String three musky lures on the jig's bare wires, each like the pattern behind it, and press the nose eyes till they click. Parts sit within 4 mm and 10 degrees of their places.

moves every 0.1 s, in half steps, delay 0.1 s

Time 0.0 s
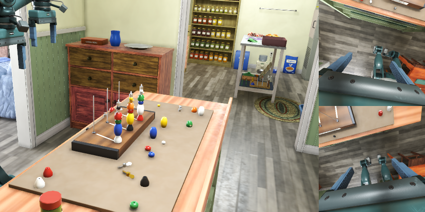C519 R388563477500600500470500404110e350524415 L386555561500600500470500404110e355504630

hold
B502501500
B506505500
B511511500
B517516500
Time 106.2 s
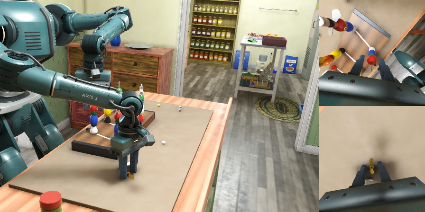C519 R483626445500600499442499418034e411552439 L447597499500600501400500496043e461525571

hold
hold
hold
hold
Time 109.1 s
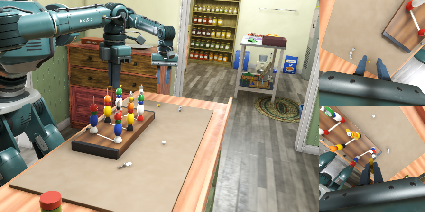C519 R466570485501600500568499427010e410526437 L510596584499600501400499496029e460530638

R482494558500464500500 L570554556
R481496560500466500500 L568560550
R479500561501466502500e520490523 L564564545
R480504565501464502500e523492528 L552564539
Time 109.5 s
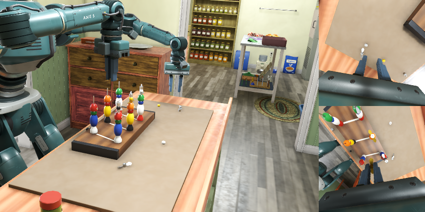C519 R463569497501600500583499445010e413526440 L523607595498600501400498496029e462535635

R481508569500464500500 L537558526
R480518577502464499500 L522546512
R480528579502466499500 L511532503
R482536572500474500500 L504516501
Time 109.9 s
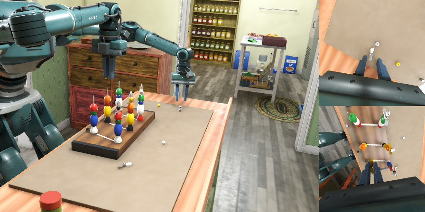C519 R458572513500600500595500470010e419525447 L530619600498600501400498496029e464543629

R485538561500484500500
R491534538500492500500
R496528516
R499516504 L500500500
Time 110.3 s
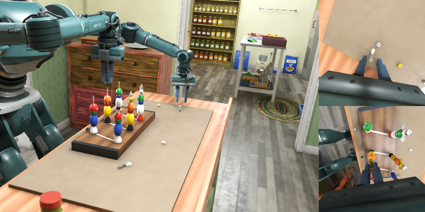C519 R456580524500600500598500480010e425529455 L531620600499600501400499496029e465544628

hold
R500500500
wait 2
R500504500
R500508500
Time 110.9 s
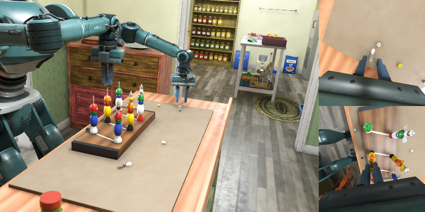C519 R456581524500600500598500480010e425530456 L531620600499600501400499496029e465544628

R500508500
R500508500
R500508500
R500508500
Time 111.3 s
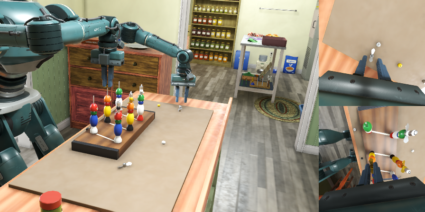C519 R456583524500600500598500480010e425531456 L531620600499600501400499496029e465544628

R500510500
R500510500
hold
hold
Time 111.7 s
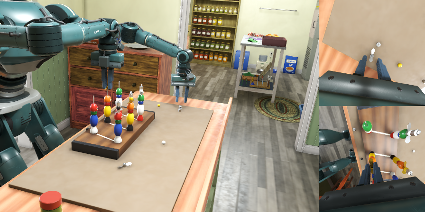C519 R456585524500600500598500480010e425532456 L531620600499600501400499496029e465544628

hold
R500512500 L500508500
R500524500 L499518498
R500526500 L499526498
R500522500500500500519e499504498 L500526500
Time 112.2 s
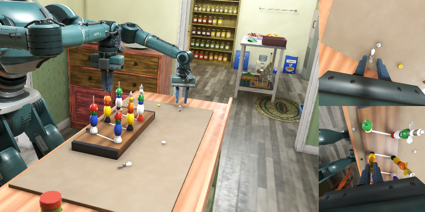C519 R456588524500600500598500480010e425534456 L531622600499600501400499496029e465545627

R500512500 L501522502
L500518500
R500500500 L500512500
L500506500
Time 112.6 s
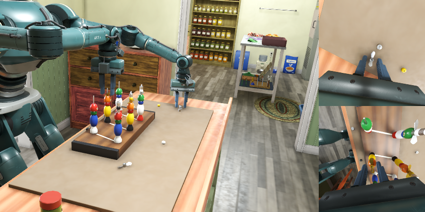C519 R456590524500600500598500480029e425534456 L531627600499600501400499496029e465548626

hold
hold
L500500500500500500471
hold
hold
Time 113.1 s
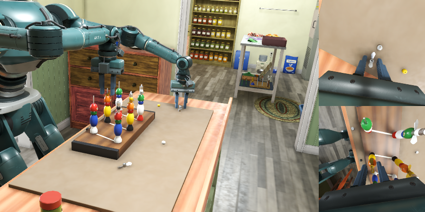C519 R456590524500600500598500480029e425534456 L531628600499600501400499496029e465548626

hold
hold
hold
hold
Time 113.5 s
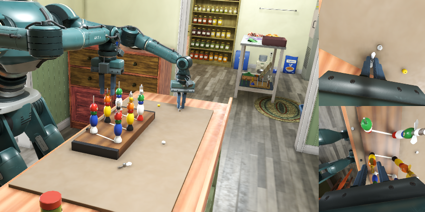C519 R456590524500600500598500480029e425534456 L531628600499600501400499496010e465548626

hold
R500484492500502500500 L493484496
R498466480500504500504 L484464490e498470521
R492454452500510500500 L466444477e492454536
R488452426500518500500 L448434466
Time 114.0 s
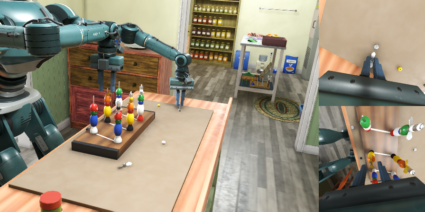C519 R455584519500600500597500476033e422531451 L527621597499600501400499496010e464542631

R489460409500522500500 L439432458
R492472404500526500500 L434436455501504502500
R499484402500528500500 L431440454499508502500
R505496402500530500500 L431442454498510501500
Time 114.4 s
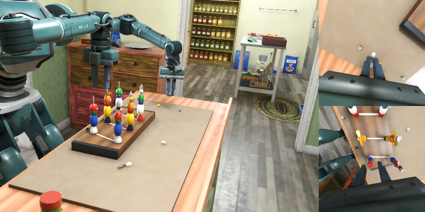C519 R453578501501600500592500461033e414530440 L515608589500600501400500498010e461536637

R516508403498532501500e449500457 L431442452500514500500
R525520404498532501500 L430444450501516502500e495468504
R533532410500532500500 L432446450501516502500
R539540417500534500500 L432446450501516502500
